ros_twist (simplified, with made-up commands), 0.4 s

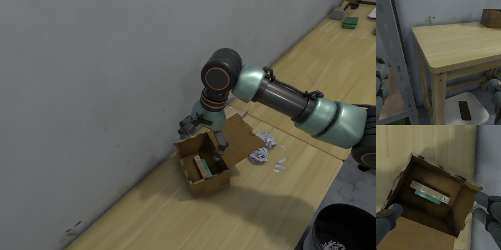R 617 -334 152, 24 12 -96, 92 -33 19, 95, tips 0 -57 146, 12 55 147, -12 55 147. L 456 322 49, 70 -66 -29, -70 -72 -5, 126, tips 0 75 145, 12 -74 147, -12 -74 147. Camera 471 -13 613, 33 -60 -73, -93 -35 -13

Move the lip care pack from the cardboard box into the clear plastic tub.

right_twist: {linear: {x: 0.000, y: 0.002, z: -0.026}, angular: {x: 0.00, y: 0.00, z: 0.00}}
right_gripper: {position: 0.095}
right_thumb: {thumb_x: 0.000, thumb_y: 0.000, thumb_z: 0.000}
right_index: {index_x: 0.000, index_y: 0.000, index_z: 0.000}
right_middle: {middle_x: 0.000, middle_y: 0.000, middle_z: 0.000}
left_twist: {linear: {x: 0.000, y: 0.000, z: -0.027}, angular: {x: 0.00, y: 0.00, z: 0.00}}
left_gripper: {position: 0.126}
left_thumb: {thumb_x: 0.000, thumb_y: 0.000, thumb_z: 0.000}
left_index: {index_x: 0.000, index_y: 0.000, index_z: 0.000}
left_middle: {middle_x: 0.000, middle_y: 0.000, middle_z: 0.000}
